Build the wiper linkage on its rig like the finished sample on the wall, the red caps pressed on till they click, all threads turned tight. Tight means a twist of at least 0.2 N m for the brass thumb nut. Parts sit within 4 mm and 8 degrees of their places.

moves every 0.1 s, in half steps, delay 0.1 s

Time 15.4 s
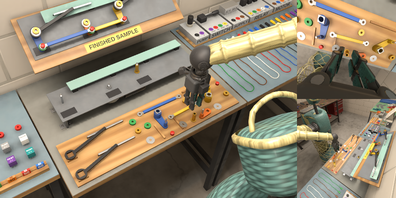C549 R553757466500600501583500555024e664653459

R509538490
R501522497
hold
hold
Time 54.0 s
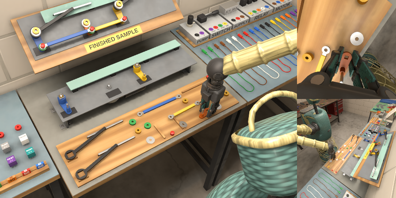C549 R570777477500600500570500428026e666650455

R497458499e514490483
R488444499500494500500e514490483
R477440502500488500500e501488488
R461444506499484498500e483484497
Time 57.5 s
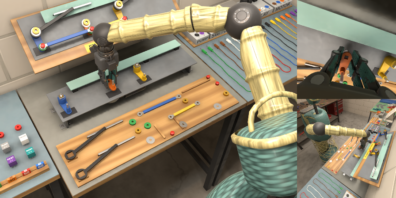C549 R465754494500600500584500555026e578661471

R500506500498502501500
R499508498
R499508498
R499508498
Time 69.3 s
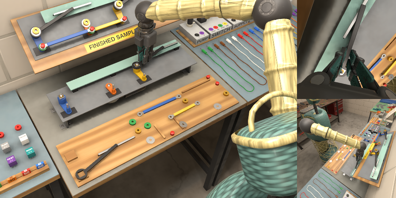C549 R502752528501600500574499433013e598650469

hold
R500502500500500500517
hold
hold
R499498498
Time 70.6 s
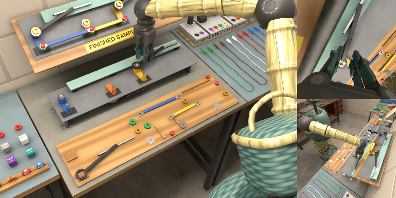C549 R501746523500600500574500433030e599647467

R463490401e486464469
R460496395e481466467
R461498397500500500500e477468468
R461500397e475470467
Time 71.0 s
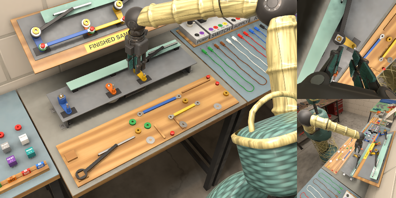C549 R492744500501600501574500433030e594638459

R460502395e472472466
R460504395e468474466
R461502397e468476466
R461504397e465478465
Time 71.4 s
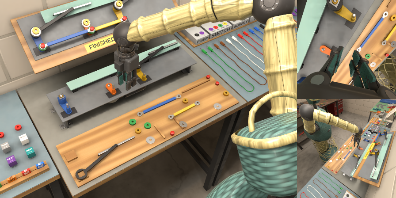C549 R484744480501600501574500433030e589633453

R461506397e460480463
R461508397e459480461
R461508397e457482462
R464510398e454484461
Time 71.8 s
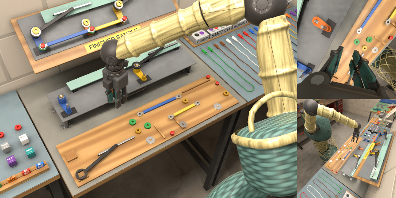C549 R475746458501600501574500433030e580628444

R464512398e452486460
R462516399e449490459
R462520399e447494455
R463524401e446498456
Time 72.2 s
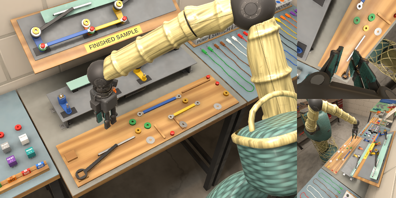C549 R467749436501600500574500433030e569625435

R464526404e444500457
R466534412e445504461
R471540425e447510464
R479544442e453512473
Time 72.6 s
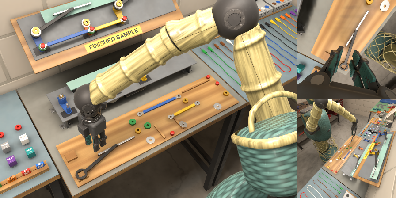C549 R459756416501600500574500433030e556624425

R485546456e457514482
R491544474e465516491
R495540489501498502500e474516496
R499524498e487510501
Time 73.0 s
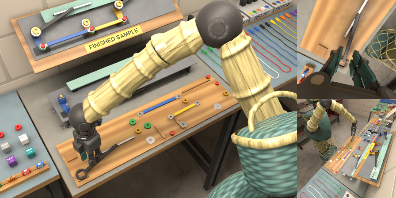C549 R456765407501600500574500433030e547627420

Re496504502
R500498500
hold
hold
hold
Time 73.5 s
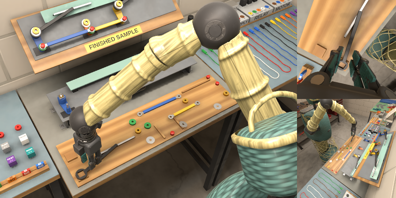C549 R456767407500600501575500434030e545629420

hold
R499516498500502500500
R499534498
R499538498499502498500
R500528500
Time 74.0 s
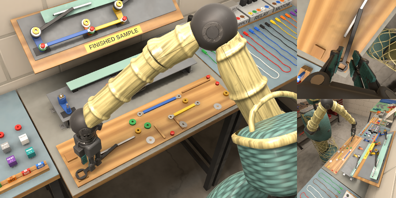C549 R456771407500600501574500433030e543630420

hold
R502502499
R499500498501500502470
hold
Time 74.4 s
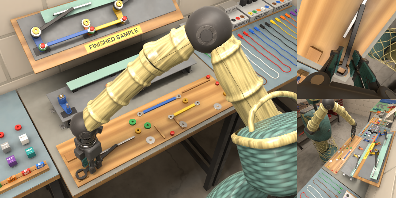C549 R456774407501600500574500432030e541632420

R500500500500500500500
hold
hold
hold
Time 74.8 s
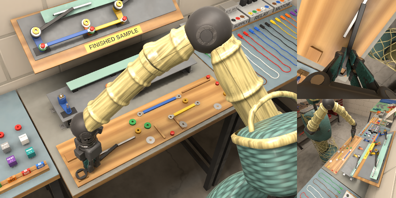C549 R456775407500600500574500432013e541631420

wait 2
R500478500
R500454500e526484504
R498434505e536480508
R496426515e539478509
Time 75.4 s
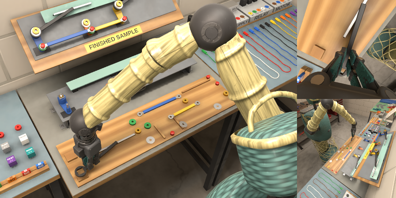C549 R456768407500600500574500432013e543630420

R490428526e534482513
R485434540e530490518
R480442553e523500523
R476448563e516506526
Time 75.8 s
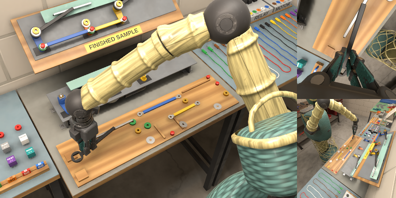C549 R454753414500600500574500432013e551626422

R470456576e508514529
R466462585e501522532
R464468592e496528535
R463476595e489532533
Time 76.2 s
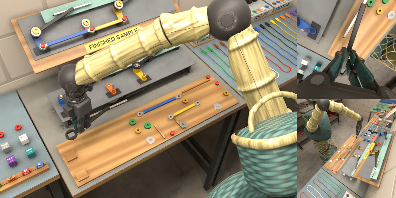C549 R447744431501600500574499433013e554629429

R462482598e482536534
R460486598502498499500e479540531
R460492598e474544531
R460496598e472548530
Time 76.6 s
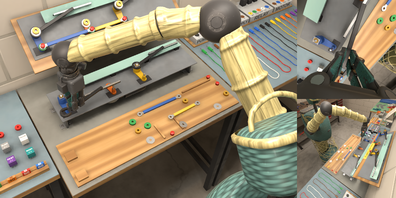C549 R439740453501600500574499433013e551637437

R460498598e471552528
R462504593e468554523
R470516575e469550520
R478526554
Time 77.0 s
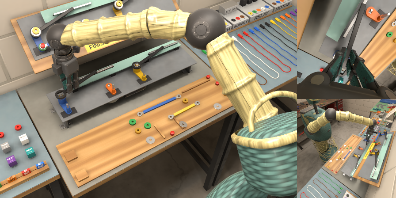C549 R431741474501600500574499433013e544649444

R488526527
R497520508
R499514498
R500514496
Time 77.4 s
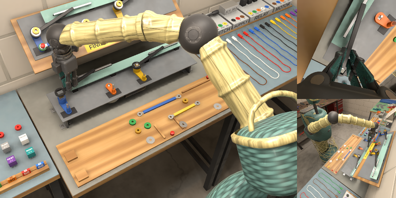C549 R429746479501600500574500433013e540655446

hold
hold
hold
hold
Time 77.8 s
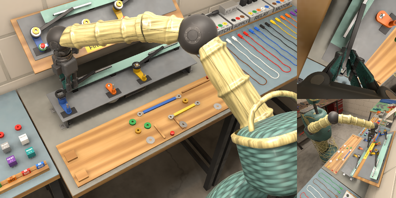C549 R429747479501600500574500433013e540656447

R500500500
hold
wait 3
R501498502501498502500
R501500502
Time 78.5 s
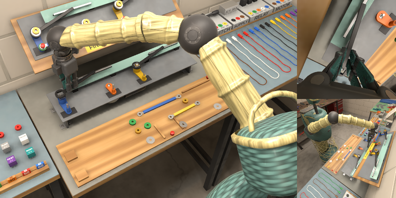C549 R429747479501600500574500433013e540656447

R501504502
R500508500
R499508498
R500508500
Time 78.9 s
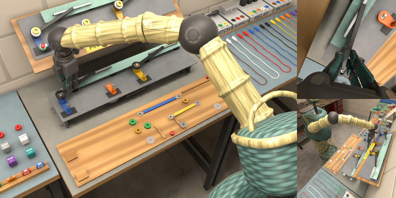C549 R429749479500600501575500434013e540656447

R500508500
R500508500
R502508499
R502506499
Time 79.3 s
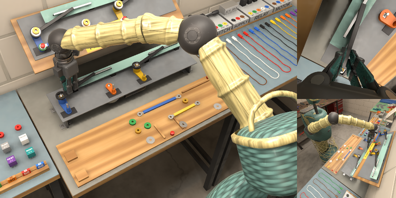C549 R429751479500600500575500434013e540657447

R500506500
R500506500
hold
hold
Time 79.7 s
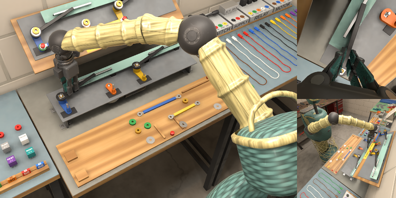C549 R429752479500600501575500434013e540657447

R500498500
hold
hold
hold
R499500498500500500517
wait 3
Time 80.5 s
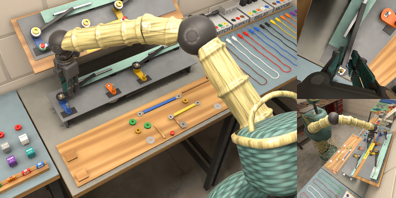C549 R429752479500600500575500434030e539657447

hold
hold
R502482499
R507468497500500500509
R529468487502500499500
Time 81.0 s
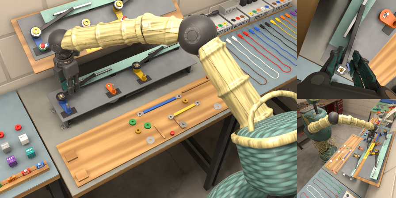C549 R429750479500600501575500434030e540656447

R555478476503500497500
R579486465505500496500e558438492
R593494459506500493500e564434487
R601500456509500491500e562432477
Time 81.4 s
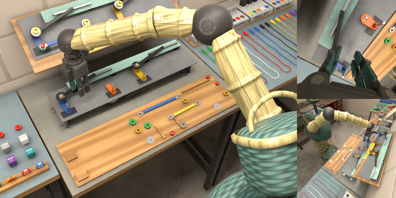C549 R442746473502600504575501434039e548646445

R600500454509502491500e557436470
R600504454509502490500e550438465
R601504456510500489500e544442461
R601508457512500488500e540446458
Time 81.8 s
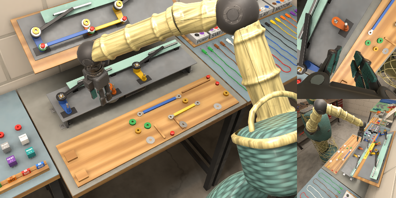C549 R464746464508599511575501433039e561631439

R601512456510500487500e536450453
R601516456510500487500e531454451
R599518456510500489500e526458451
R595524458510500489500e520464452
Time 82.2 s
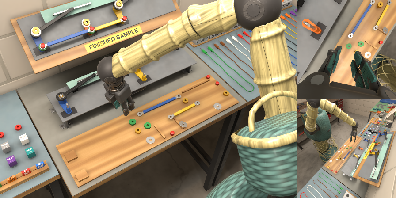C549 R486749454516597519575501434039e570620428

R593532459509502490500e512470453
R582538464507502490500e502478460
R570542469508500492500e490486467
R552550475506500493500
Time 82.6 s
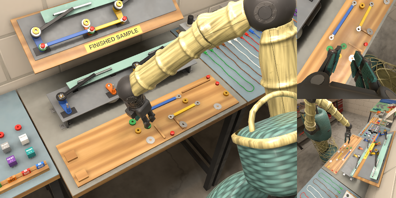C549 R505756446522594525574501433039e573613418

R538554483504500494500
R522552490
R510544493e467516499
R504526498e482512504
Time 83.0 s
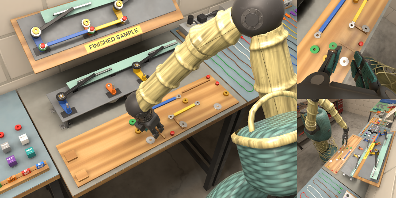C549 R512768442525593528575500434039e565614414

Re495504502
hold
hold
hold
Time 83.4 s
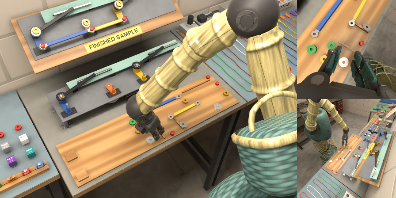C549 R513770442525593528575500433039e563615414

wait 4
R500500500
R500504500
R500508500
R500510500
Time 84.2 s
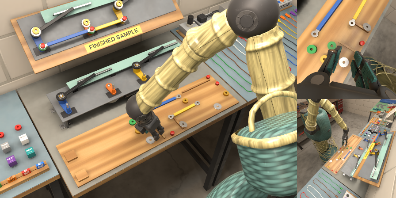C549 R512770442525593528575500433039e563615414

R500510500
R502510499e493506503
R502510499e493506503
R500510500e490506502
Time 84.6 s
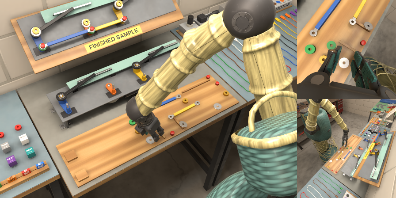C549 R513772442525593528575500433039e561616415

R499510498e489506500
R499510498e491506500
R500510500e492506501
R501510502e492504501
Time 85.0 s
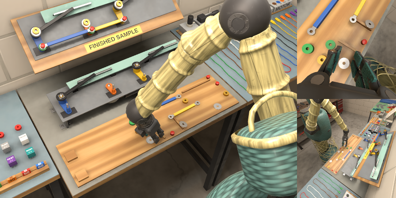C549 R513775442525593528575500433039e559617415

R500508500e492504501
R500500500500500500495
hold
hold
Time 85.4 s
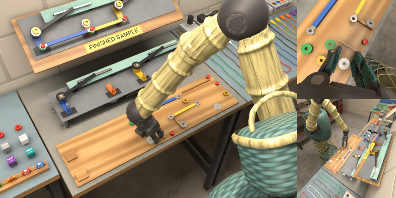C549 R513775442525593528575500433038e558618415

hold
hold
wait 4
R498500501502482499500
R495500502502462499500
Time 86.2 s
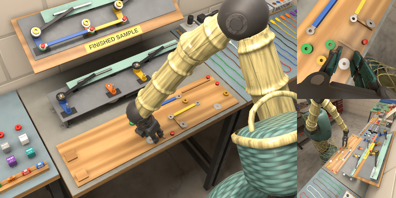C549 R513775442525593528575500433034e558618415

R495500502500450500500e511490491
R493502505501446502500e515492495
R493502503500446500500e515492495
R494500501500452500500e514492496
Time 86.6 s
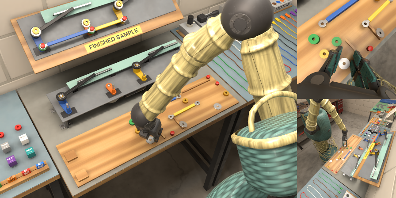C549 R511775443514593535593500462035e560616413

R496500500500470500500
R500500500500492500500
R503500501500522500500
R504500500501542502500e484508498
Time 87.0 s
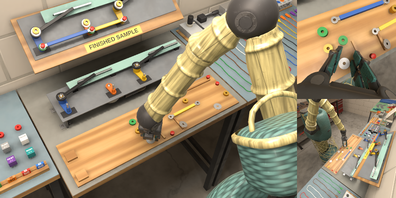C549 R511775443506593537599500484034e562615413

R504502498502534499500
R502504499500514500497
hold
R500504500500500500497
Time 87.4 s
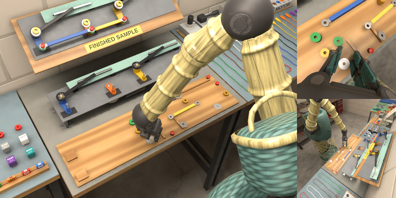C549 R511775443514593535593500463033e560616413

hold
hold
hold
R499480498
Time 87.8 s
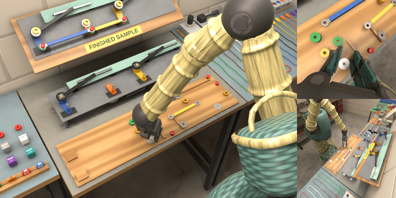C549 R511775443514593535593500463033e560616413

R497456499500500500494e545480502
R492436501e560476506
R485428505500500500494e559478505
R472430510e546484506
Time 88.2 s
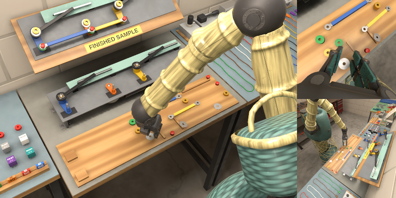C549 R510767443514593535593500463033e568613413

R458436514e530492509
R445442520e513500510
R434446523e499506512
R422452526e482512514
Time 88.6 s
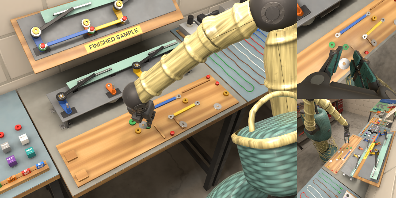C549 R502753446514593535593500463033e575611415

R410458529e467518515
R403466534e454526516
R398472536e446530517
R395478535e439536516
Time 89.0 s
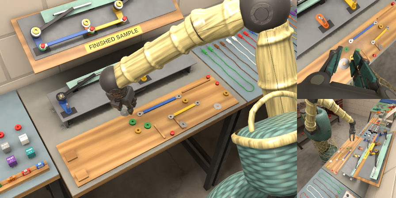C549 R483743453514593535593499463033e569615419

R395482535e436540513
R395486535e433544512
R394490536e429548512
R395494535e429554512
